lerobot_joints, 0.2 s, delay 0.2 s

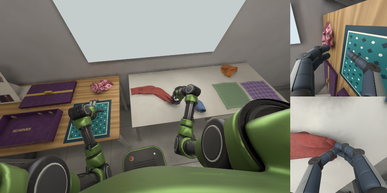R joints 27 2 109 36 -92 122, 479 -350 832, 0 0 -100, -78 -63 0, 0, tips 0 -5 145, 12 -1 145, -12 3 147. L joints 13 -7 127 4 -106 -15, 522 279 912, 81 -5 -58, -58 4 -81, 42, tips 0 30 145, 12 -29 147, -12 -29 147. Torso joints 597. Base. Head -11 57. Camera 101 -13 1590, 53 -10 -84, -19 -98 0
{"right_j1.pos": 26.8, "right_j2.pos": 2.2, "right_j3.pos": 109.4, "right_j4.pos": 35.8, "right_j5.pos": -92.1, "right_j6.pos": 122.0, "right_grip.pos": 0, "right_thumb_x.pos": 0.0, "right_thumb_y.pos": -5.5, "right_thumb_z.pos": 144.6, "right_index_x.pos": 11.5, "right_index_y.pos": -1.5, "right_index_z.pos": 145.1, "right_middle_x.pos": -11.5, "right_middle_y.pos": 3.3, "right_middle_z.pos": 146.6, "left_j1.pos": 12.6, "left_j2.pos": -7.1, "left_j3.pos": 126.9, "left_j4.pos": 4.2, "left_j5.pos": -105.6, "left_j6.pos": -14.6, "left_grip.pos": 33, "left_thumb_x.pos": 0.0, "left_thumb_y.pos": 30.3, "left_thumb_z.pos": 145.3, "left_index_x.pos": 11.5, "left_index_y.pos": -29.3, "left_index_z.pos": 146.5, "left_middle_x.pos": -11.5, "left_middle_y.pos": -28.8, "left_middle_z.pos": 146.6, "t1.pos": 597.3, "forward.pos": 0.0, "left.pos": 0.0, "turn_left.pos": 0.0, "pan.pos": -10.8, "tilt.pos": 57.0}

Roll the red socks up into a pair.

{"right_j1.pos": 26.8, "right_j2.pos": 2.3, "right_j3.pos": 109.3, "right_j4.pos": 35.8, "right_j5.pos": -92.2, "right_j6.pos": 122.1, "right_grip.pos": 0, "right_thumb_x.pos": 0.0, "right_thumb_y.pos": 18.2, "right_thumb_z.pos": 130.2, "right_index_x.pos": 11.5, "right_index_y.pos": -18.0, "right_index_z.pos": 135.6, "right_middle_x.pos": -11.5, "right_middle_y.pos": -17.3, "right_middle_z.pos": 135.7, "left_j1.pos": 9.2, "left_j2.pos": -5.7, "left_j3.pos": 125.8, "left_j4.pos": 3.9, "left_j5.pos": -106.7, "left_j6.pos": -8.5, "left_grip.pos": 30, "left_thumb_x.pos": 0.0, "left_thumb_y.pos": 27.3, "left_thumb_z.pos": 145.3, "left_index_x.pos": 11.5, "left_index_y.pos": -27.3, "left_index_z.pos": 146.5, "left_middle_x.pos": -11.5, "left_middle_y.pos": -26.8, "left_middle_z.pos": 146.6, "t1.pos": 596.9, "forward.pos": 0.0, "left.pos": 0.1, "turn_left.pos": 0.0, "pan.pos": -10.8, "tilt.pos": 57.0}
